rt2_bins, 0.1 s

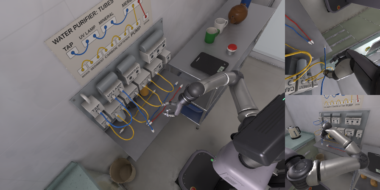R 448 -2 1034, 83 47 -30, -53 49 -70, 16, tips 13 19 104, 12 59 106, 6 37 63, -8 34 55. Base. Camera 211 270 1786, 43 -31 -85, -75 -65 -15

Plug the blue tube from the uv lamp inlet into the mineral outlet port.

0 126 131 120 134 140 122 205 128 128 128 128 128 128 128 128 128 128 128 128 128 128 128
